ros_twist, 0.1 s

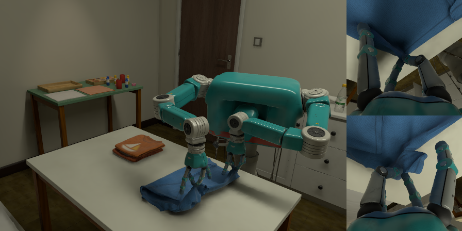R 568 -94 94, 6 9 -99, 37 92 11, 0, tips 0 -13 121, 76 0 122, 0 -1 123, -75 0 122. L 302 -8 50, 1 3 -100, -38 -92 -4, 0, tips 0 3 122, 81 0 120, 0 -7 124, -75 0 122. Base. Camera 1397 164 655, -87 -37 -33, -41 91 3

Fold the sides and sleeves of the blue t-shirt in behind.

right_twist: {linear: {x: -0.024, y: -0.046, z: 0.001}, angular: {x: 0.02, y: 0.02, z: -0.03}}
right_gripper: {position: 0.000}
right_thumb: {thumb_x: 0.000, thumb_y: 0.000, thumb_z: 0.000}
right_index: {index_x: 0.000, index_y: 0.000, index_z: 0.000}
right_middle: {middle_x: 0.000, middle_y: 0.000, middle_z: 0.000}
right_ring: {ring_x: 0.000, ring_y: 0.000, ring_z: 0.000}
left_twist: {linear: {x: -0.014, y: -0.028, z: 0.009}, angular: {x: 0.05, y: -0.01, z: -0.02}}
left_gripper: {position: 0.000}
left_thumb: {thumb_x: 0.000, thumb_y: 0.000, thumb_z: 0.000}
left_index: {index_x: 0.000, index_y: 0.000, index_z: 0.000}
left_middle: {middle_x: 0.000, middle_y: 0.000, middle_z: 0.000}
left_ring: {ring_x: 0.000, ring_y: 0.000, ring_z: 0.000}
cmd_vel: {linear: {x: 0.000, y: 0.000}, angular: {z: 0.00}}
